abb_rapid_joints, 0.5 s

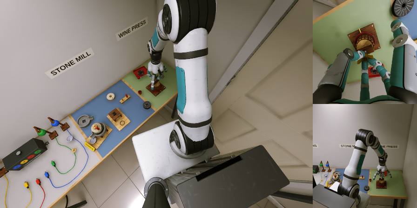R joints 6 29 113 0 38 -42, 543 -49 130, 0 0 -100, 80 60 0, 13, tips 0 -14 146, 89 -29 145, 9 12 146, -9 12 146, -89 -29 145. Torso joints 773. Camera 2 163 850, 43 -17 -89, -37 -93 0
MoveAbsJ [5.8,29.4,112.9,-0.1,37.8,-42.3], vmax, fine, tool0;
g_MoveTo 12.9;
Set_thumb [0.0,-13.6,146.2];
Set_index [89.4,-28.7,145.3];
Set_middle [8.7,12.1,146.5];
Set_ring [-8.7,12.0,146.2];
Set_little [-89.2,-29.2,144.7];
Set_torso [773.2];

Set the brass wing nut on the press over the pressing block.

MoveAbsJ [5.8,31.5,112.9,-0.2,35.6,-38.0], vmax, fine, tool0;
g_MoveTo 0.3;
Set_thumb [0.0,-3.1,140.2];
Set_index [90.2,-29.3,144.6];
Set_middle [3.1,3.5,141.5];
Set_ring [-3.7,4.9,142.0];
Set_little [-88.8,-29.2,144.9];
